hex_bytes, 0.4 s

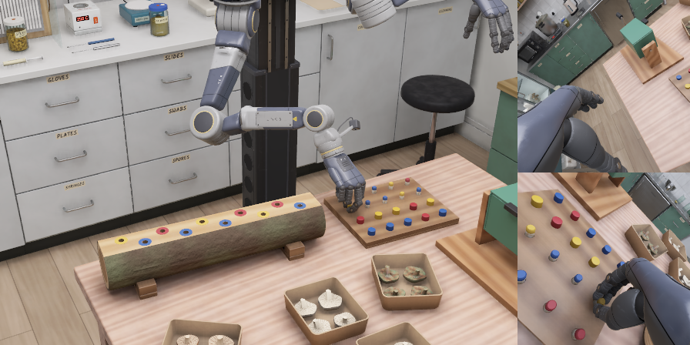R 227 1019 1567, 0 100 0, 60 0 -80, 4, tips 15 37 124, 24 54 126, 6 57 125, -10 40 64, -21 39 58. L 582 679 1829, 0 100 0, -47 0 88, 96, tips 15 12 123, 21 -106 124, 4 -106 125, -13 -107 122, -28 -104 102. Base. Camera 1915, 0 51 86, 100 1 0

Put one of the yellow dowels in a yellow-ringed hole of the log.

7F87FA6CA800800800FF18057EF8017FF80C8038008008007FB80A7D280080E7E5800800800800800800000800800800800800800800800800800800800800800800800800800
